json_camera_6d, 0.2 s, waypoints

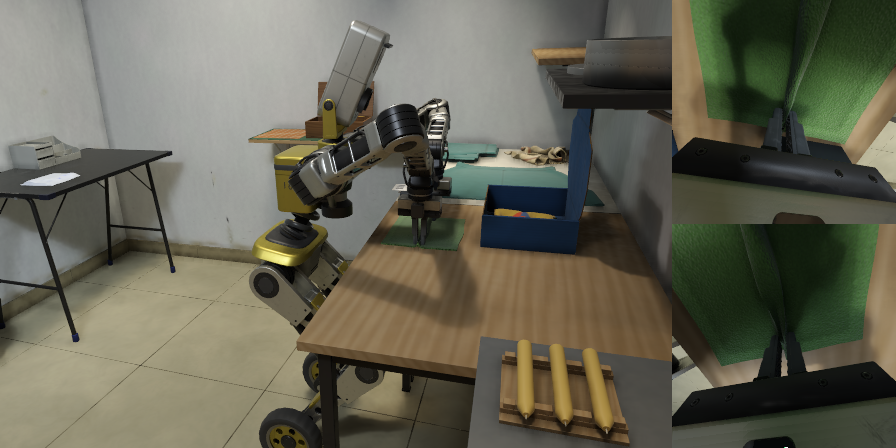R 228 43 1414, 4 94 34, 95 7 -32, 9. L 293 -24 1590, 4 94 34, -95 -7 31, 8. Base. Camera 1307, -4 -94 -34
{"right": {"position": [0.228, 0.043, 1.414], "rotation": [0.324, -0.333, 0.886, 0.945, 0.073, -0.319], "gripper": 0.009}, "left": {"position": [0.293, -0.024, 1.590], "rotation": [-0.321, 0.336, -0.885, -0.946, -0.075, 0.315], "gripper": 0.008}, "base": [0.000, 0.000, 0.000]}

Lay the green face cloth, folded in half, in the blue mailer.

{"right": {"position": [0.228, 0.045, 1.415], "rotation": [0.324, -0.332, 0.886, 0.945, 0.074, -0.318], "gripper": 0.008}, "left": {"position": [0.293, -0.022, 1.591], "rotation": [-0.321, 0.337, -0.885, -0.946, -0.077, 0.314], "gripper": 0.008}, "base": [0.000, 0.000, 0.000]}
